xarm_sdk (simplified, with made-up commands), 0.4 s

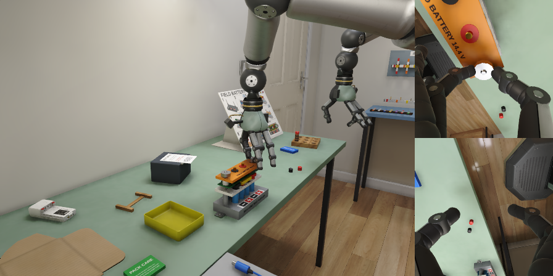R 447 -160 176, 0 -1 -100, -100 1 0, 62, tips 0 -41 138, 23 102 129, 0 39 140, -23 101 131. L 505 287 127, -2 -1 -100, 96 -29 -2, 19, tips 0 19 144, 23 -78 145, 0 -18 146, -23 -78 145. Base. Camera -48 949 428, 73 -63 -27, -66 -75 -1
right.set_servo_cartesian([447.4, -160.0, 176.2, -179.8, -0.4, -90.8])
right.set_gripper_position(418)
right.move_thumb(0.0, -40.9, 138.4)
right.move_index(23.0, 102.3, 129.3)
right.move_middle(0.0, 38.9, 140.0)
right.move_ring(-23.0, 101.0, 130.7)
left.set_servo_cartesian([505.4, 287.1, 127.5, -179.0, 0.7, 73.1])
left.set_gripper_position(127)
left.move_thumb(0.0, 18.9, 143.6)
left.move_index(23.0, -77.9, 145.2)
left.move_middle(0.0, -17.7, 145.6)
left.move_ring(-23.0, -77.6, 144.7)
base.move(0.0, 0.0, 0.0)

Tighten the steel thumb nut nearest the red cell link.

right.set_servo_cartesian([447.6, -160.1, 176.1, -179.8, -0.4, -90.8])
right.set_gripper_position(420)
right.move_thumb(0.0, -41.2, 138.4)
right.move_index(23.0, 102.2, 129.3)
right.move_middle(0.0, 39.5, 140.4)
right.move_ring(-23.0, 103.3, 128.4)
left.set_servo_cartesian([505.1, 287.3, 127.5, -178.9, 0.7, 66.6])
left.set_gripper_position(30)
left.move_thumb(0.0, -6.8, 130.6)
left.move_index(23.0, -77.8, 145.3)
left.move_middle(0.0, 21.5, 121.7)
left.move_ring(-23.0, -77.7, 144.6)
base.move(0.1, 0.2, 0.0)
